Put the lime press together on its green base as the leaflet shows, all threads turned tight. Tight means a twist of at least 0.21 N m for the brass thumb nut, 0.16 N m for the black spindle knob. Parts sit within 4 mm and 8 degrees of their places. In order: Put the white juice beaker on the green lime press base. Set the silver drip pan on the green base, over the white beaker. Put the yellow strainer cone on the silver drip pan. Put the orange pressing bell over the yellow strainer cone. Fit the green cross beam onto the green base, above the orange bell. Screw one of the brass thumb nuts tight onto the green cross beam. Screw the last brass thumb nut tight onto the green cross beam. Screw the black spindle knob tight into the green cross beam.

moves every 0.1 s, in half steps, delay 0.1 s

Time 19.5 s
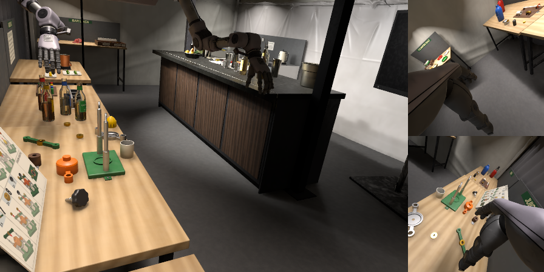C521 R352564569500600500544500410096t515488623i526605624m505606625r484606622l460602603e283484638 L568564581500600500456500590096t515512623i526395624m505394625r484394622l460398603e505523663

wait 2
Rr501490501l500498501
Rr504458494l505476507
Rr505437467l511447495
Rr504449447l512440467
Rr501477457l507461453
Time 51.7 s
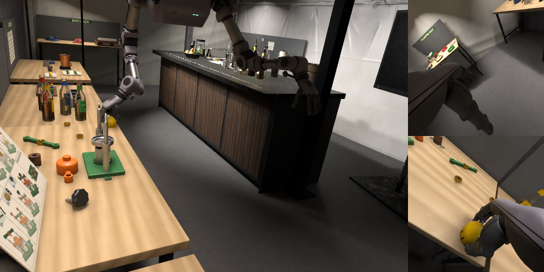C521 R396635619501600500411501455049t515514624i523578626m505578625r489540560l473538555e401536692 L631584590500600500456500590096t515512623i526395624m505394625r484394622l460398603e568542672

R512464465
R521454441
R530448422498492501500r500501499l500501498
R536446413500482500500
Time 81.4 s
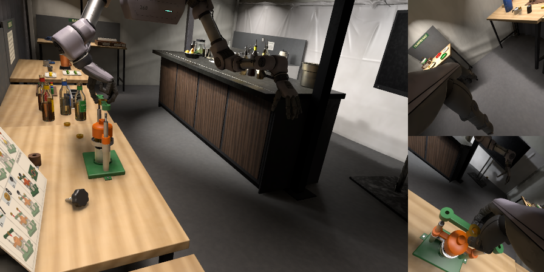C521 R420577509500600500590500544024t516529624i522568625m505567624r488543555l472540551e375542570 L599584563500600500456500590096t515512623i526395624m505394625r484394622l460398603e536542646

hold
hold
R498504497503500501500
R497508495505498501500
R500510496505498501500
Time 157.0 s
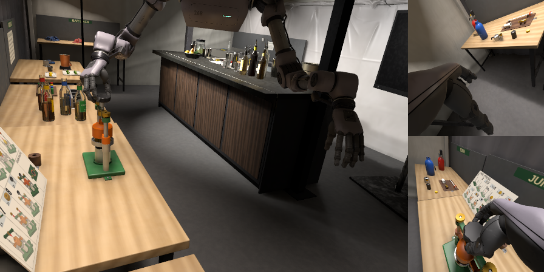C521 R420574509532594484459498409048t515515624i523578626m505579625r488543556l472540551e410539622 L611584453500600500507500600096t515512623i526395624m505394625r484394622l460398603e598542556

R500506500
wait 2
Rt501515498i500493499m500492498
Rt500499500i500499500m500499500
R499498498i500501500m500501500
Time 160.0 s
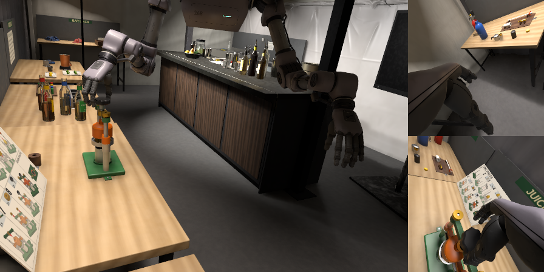C521 R420576504500600500460501408076t512496624i524587626m505587625r489540566l473538559e439554603 L611584453500600500507500600096t515512623i526395624m505394625r484394622l460398603e598542556

R498500445t505510501
R472500456t501511501
R452500470t498510500
R443500494t497508500
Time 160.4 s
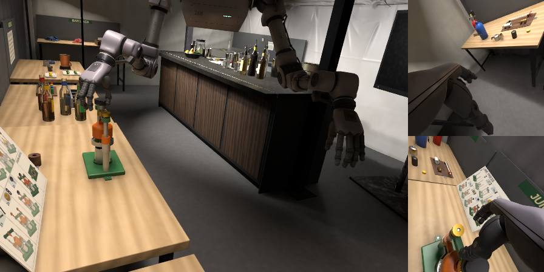C521 R419576494501600500460500408068t523505625i524587626m505587625r489540566l473538559e443555592 L611584453500600500507500600096t515512623i526395624m505394625r484394622l460398603e598542556

R443502518t495503500
R458504539t493498500
R477504551t492493500
R502506555t493489500
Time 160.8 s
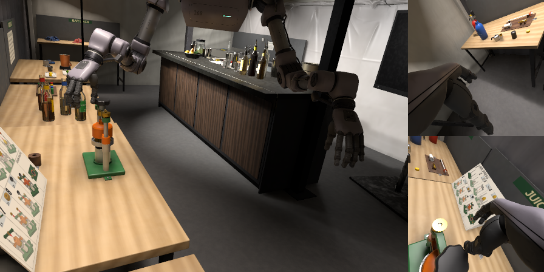C521 R409576497500600500460500408054t517518624i524587626m505587625r489540566l473538559e430552596 L610584453500600500507500600096t515512623i526395624m505394625r484394622l460398603e598542556

R525506550t496486500
R548504530t500486500
R558504507t505489500
R556502481t507496500
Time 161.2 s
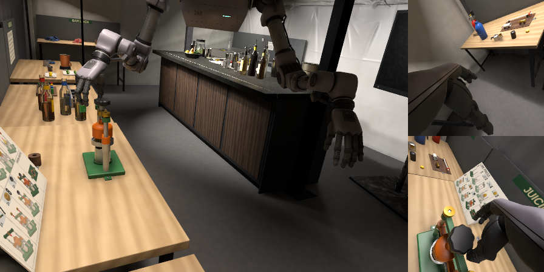C521 R414577506500600500460500408071t507501623i524587626m505587625r489540566l473538559e430552606 L610584453500600500507500600096t515512623i526395624m505394625r484394622l460398603e598542556

R545500462t509502501
R520500448t508506501
R498500445t505509501
R472500456t501511500
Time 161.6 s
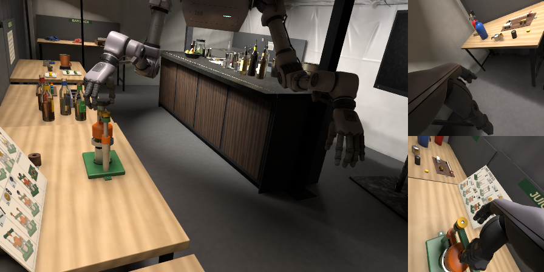C521 R422577498501600500460501408076t519497624i524587626m505587625r489540566l473538559e445555597 L611584453500600500507500600096t515512623i526395624m505394625r484394622l460398603e598542556

R455500471t498511500
R443500494t496509500
R441502519
R455502541t493498500
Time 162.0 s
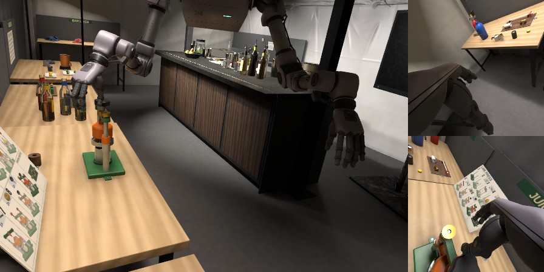C521 R413577493500600500460500408059t522513624i524587626m505587625r489540566l473538559e437553592 L611584453500600500507500600096t515512623i526395624m505394625r484394622l460398603e598542556

R478504553t492494500
R506506552t493490500
R528506546t496487500
R547504528t500487500
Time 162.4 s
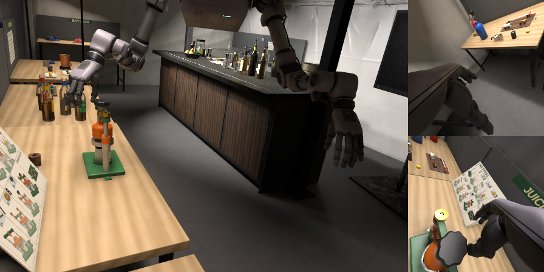C521 R410577503500600500460500408059t510513624i524587626m505587625r489540566l473538559e427551603 L610584453500600500507500600096t515512623i526395624m505394625r484394622l460398603e598542556

R556502511t504490500
R539502500t507496501
R516500495t509500501
Rt508503501
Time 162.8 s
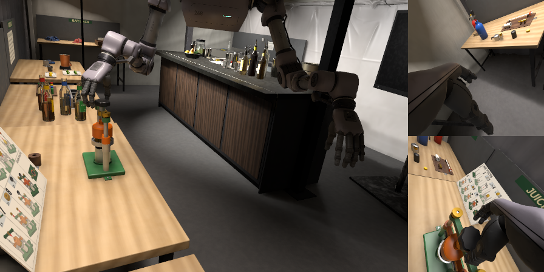C521 R418578506500600500461500408074t510499623i524587626m505587625r489540566l473538559e437554605 L611584453500600500507500600096t515512623i526395624m505394625r484394622l460398603e598542556

Rt507506501
Rt506508501
Rt504509501
Rt503511501
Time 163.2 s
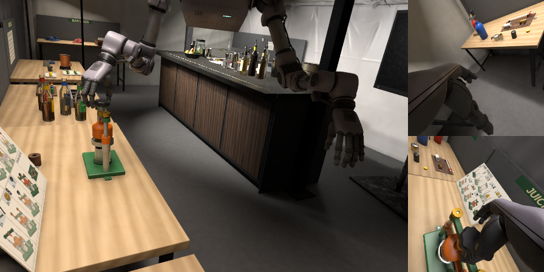C521 R418578506500600500460500408074t517498624i524587626m505587625r489540566l473538559e437554605 L611584453500600500507500600096t515512623i526395624m505394625r484394622l460398603e598542556

Rt501512501
R507500489t501513501
R523502472t501515501
R527500456t501516500
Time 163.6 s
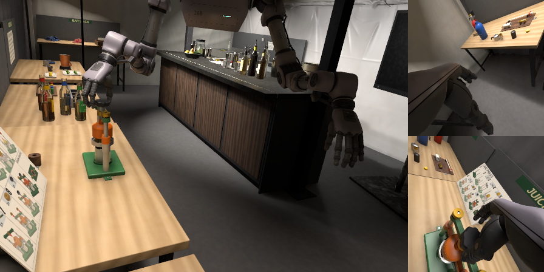C521 R419578505500600501460501408073t517499624i524587626m505587625r489540566l473538559e439554604 L611584453500600500507500600096t515512623i526395624m505394625r484394622l460398603e598542556

R511500444t500518500
R484500446t498516500
R459500459t496510500
R448502480t496503500
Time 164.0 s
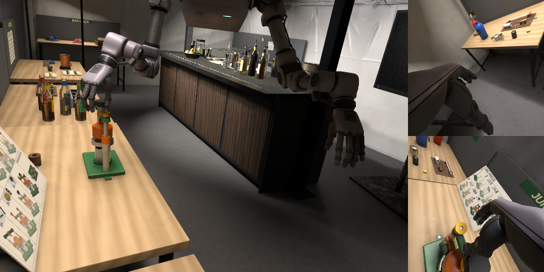C521 R420578494501600500460500408057t518515624i524587626m505587625r489540566l473538559e445555593 L611584453500600500507500600096t515512623i526395624m505394625r484394622l460398603e598542556

R444502503t497496500
R453502526t499491500
R467500543t500490500
R488500554t500489500
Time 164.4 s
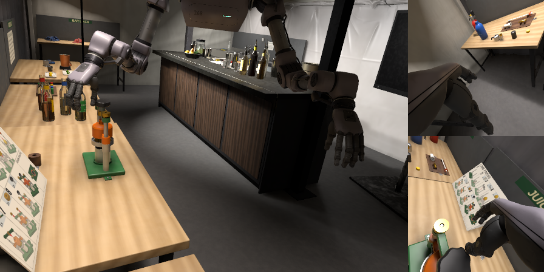C521 R409578496500600500460500408057t515515624i524587626m505587625r489540566l473538559e432552595 L610584453500600500507500600096t515512623i526395624m505394625r484394622l460398603e598542556

R514502555t500488500
R539504542t501488500
R557504522t504490500
R557502510499494498500
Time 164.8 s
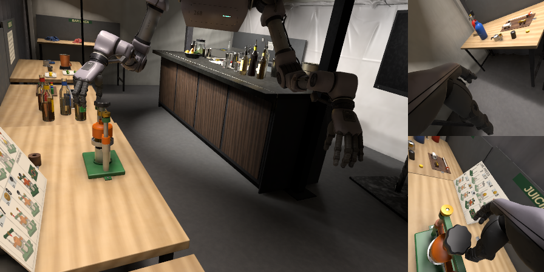C521 R413578506500600500461500408070t510503624i524587626m505587625r489540566l473538559e429551606 L610584453500600500507500600096t515512623i526395624m505394625r484394622l460398603e598542556

R539502514500478500500t507500500
R516504519500472500500t505503500
R504502514500480500500t500505500
R502500503499490498500t498505500
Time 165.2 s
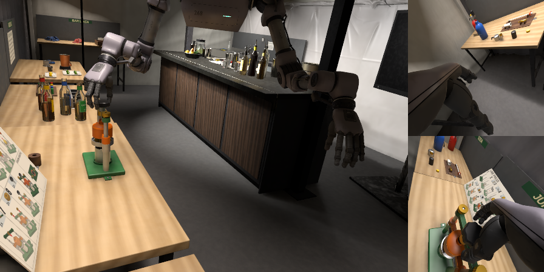C521 R419579509500600500474500403071t517501624i524587626m505587625r489540566l473538559e433553610 L611584453500600500507500600096t515512623i526395624m505394625r484394622l460398603e598542556

hold
hold
hold
hold
Rt500505500i500498500m500497500
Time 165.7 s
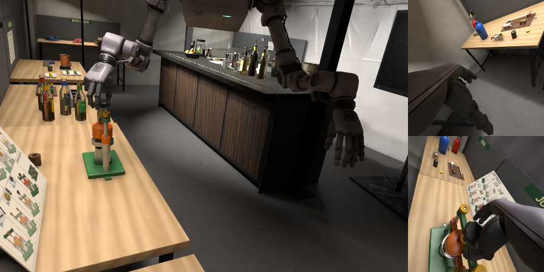C521 R420579509500600500477500403067t515505624i524587626m505587625r489540566l473538559e431552611 L611584453500600500507500600096t515512623i526395624m505394625r484394622l460398603e598542556

Rt500506501i500496500m500495500
Rt500506500m500495500
Rt500505500i500496500m500495500
Rt500504500i500496500m500495500
Rt500499500i500495500m500495500
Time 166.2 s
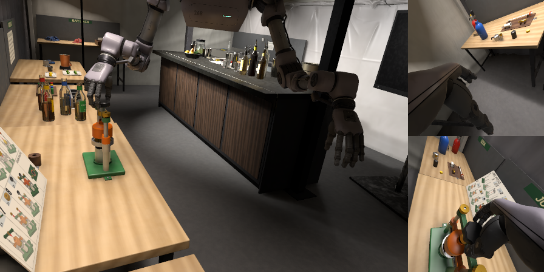C521 R420579509500600500477500403056t515511624i524583626m505582625r489540566l473538559e431552611 L611584453500600500507500600096t515512623i526395624m505394625r484394622l460398603e598542556

Ri500495500m500495500
Ri500495500m500495500
Rt500501500i500499500m500499500
Rt500509500i500497500m500497499r500500499
Rt501518498i499493499m500493498r500500497l500500498
Rt501523497i499489498m500489497
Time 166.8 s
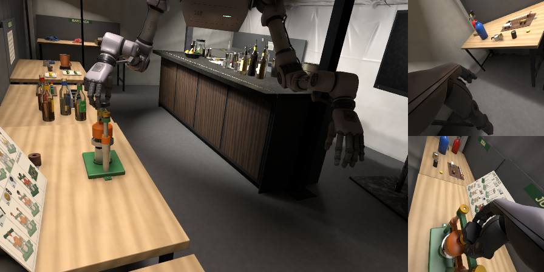C521 R420579509500600500477500403051t515511624i523578626m505577626r489540566l473538559e431552611 L611584453500600500507500600096t515512623i526395624m505394625r484394622l460398603e598542556

Rr500500497l500500497
Rt502522497i499487498m500487497r500500497
Rt502523496l500500498
Rm500488497r500500497l500500498
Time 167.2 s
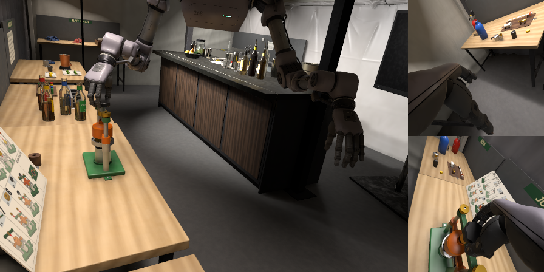C521 R420579509500600500477500403048t515513624i523577625m505576625r489540561l473538556e431552611 L611584453500600500507500600096t515512623i526395624m505394625r484394622l460398603e598542556

hold
R500500500500508500500r500501497l500501498
R500500500500526500500
R500500500501540502500r500501498l500501498
R500500500501546502500
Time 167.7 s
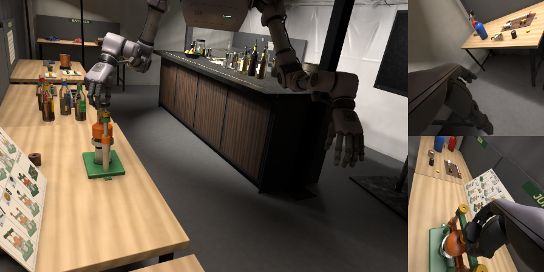C521 R420579509501600500469500405048t514513624i523577625m505576625r488541558l473538553e435553610 L611584453500600500507500600096t515512623i526395624m505394625r484394622l460398603e598542556

R500500500500546500500
R498500501500546500500t506523496r500502499l500501499
R498498501501542502500
R501498502501530502500
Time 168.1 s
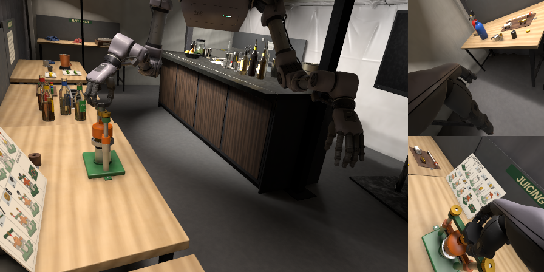C521 R420579509501600499440500420048t512513624i523576625m505576625r488542556l473539552e448556605 L611584453500600500507500600096t515512623i526395624m505394625r484394622l460398603e598542556

R501498502500520500500t508523496l500501499
R500500500500500500500
R500500500t511523496m500487496
hold
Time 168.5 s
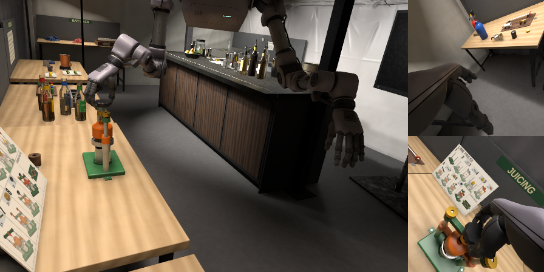C521 R420579509500600499429500429048t510513624i523576625m505577626r488543556l472540551e452556603 L611584453500600500507500600096t515512623i526395624m505394625r484394622l460398603e598542556

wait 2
Rt510522497i499489498m500488497
Rt505511499i499495499m500494499
R502498499t499500500i500501500m500500501
Rt500499500m500501500
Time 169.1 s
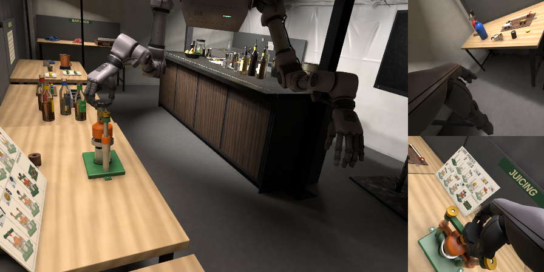C521 R420579509500600500432500427049t512513624i523577625m505577626r488543556l472540551e452556603 L611584453500600500507500600096t515512623i526395624m505394625r484394622l460398603e598542556

R500498500
Rt501500500i500501500m500501499
R500496500t501499500i500501500
R500478500t501495500i501506500m500506500r500499501l500500501
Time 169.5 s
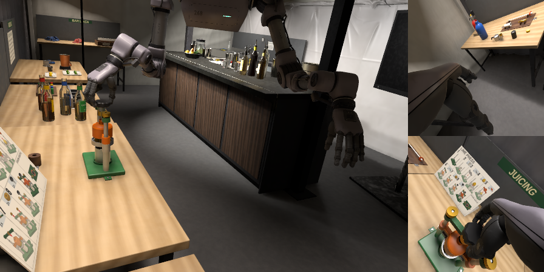C521 R420579509500600500431500427052t511511624i523578626m505578626r488543556l472540551e452556603 L611584453500600500507500600096t515512623i526395624m505394625r484394622l460398603e598542556

R500456504t503492500i501509500m500509500r500498505l500499504
R501446521i501510500m500510500r500499505l501497505
R502448538t502497500r500499505l501498506
R504456546i500502500r500499505
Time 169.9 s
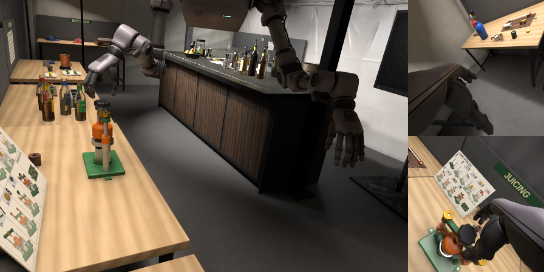C521 R420569512500600499431499428070t514504624i524588626m505588626r488541560l473538555e451556602 L611584453500600500507500600096t515512623i526395624m505394625r484394622l460398603e598542556

R503462545r500499505l500500503
R503472536l500500502
R501482525t501500500
R501490513
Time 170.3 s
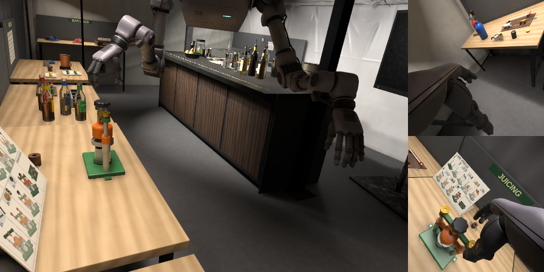C521 R420563520500600499431499428071t514504624i524589626m505590625r489540565l473538559e450556607 L611584453500600500507500600096t515512623i526395624m505394625r484394622l460398603e598542556

R500496504
hold
hold
hold
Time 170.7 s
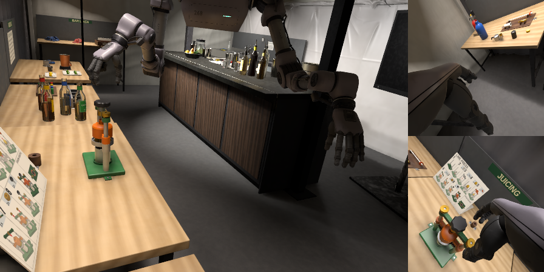C521 R421561521500600500431500428071t515504624i524589626m505590625r489540566l473538559e450556607 L611584453500600500507500600096t515512623i526395624m505394625r484394622l460398603e598542556

hold
hold
hold
hold
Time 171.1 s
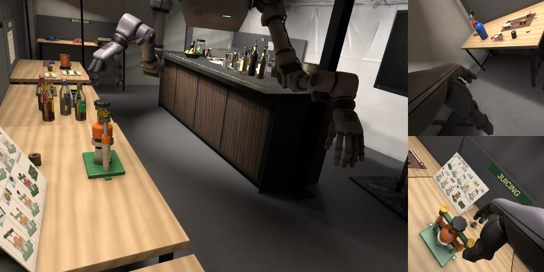C521 R421561521500600500431500428071t515504624i524589626m505590625r489540566l473538559e450556607 L611584453500600500507500600096t515512623i526395624m505394625r484394622l460398603e598542556

hold
hold
hold
hold
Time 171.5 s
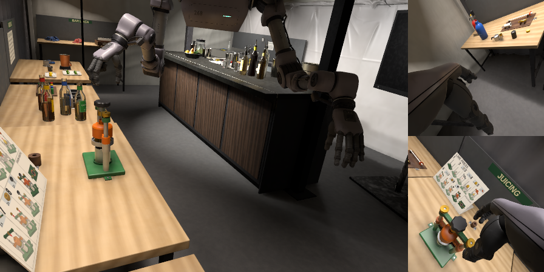C521 R421561521500600500431500428071t515504624i524589626m505590625r489540566l473538559e450556607 L611584453500600500507500600096t515512623i526395624m505394625r484394622l460398603e598542556

done
